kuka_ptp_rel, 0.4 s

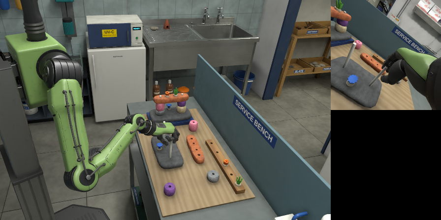R joints -17 35 131 -62 41, 445 -297 998, 32 -8 -94, 91 -24 33, 19, tips 15 31 124, 25 66 126, 6 63 126, -10 40 66. Torso joints 820. Base. Camera -160 -1019 1767, 52 66 -54, 80 -60 4

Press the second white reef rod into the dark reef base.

PTP_REL {A1 2.18, A2 0.64, A3 3.36, A4 -6.43, A5 1.67}
GRIP(15.2)
SET_index({index_x -1.5, index_y -3.4, index_z -1.2})
